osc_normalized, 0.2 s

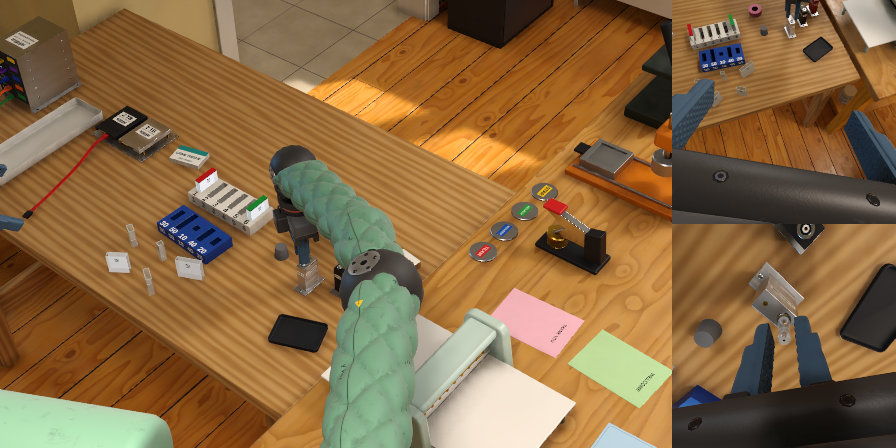R 1070 -145 75, -1 0 -100, -95 -30 1, 19. L 845 287 436, 39 -66 -64, -91 -39 -15, 110. Camera -463 -304 1571, 73 4 -68, 1 -100 -5

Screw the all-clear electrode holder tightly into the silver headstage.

[0.000, -0.005, 0.003, 0.011, -0.008, 0.659, 0.66, 0.000, 0.001, 0.000, 0.000, 0.000, 0.000, -1.00]
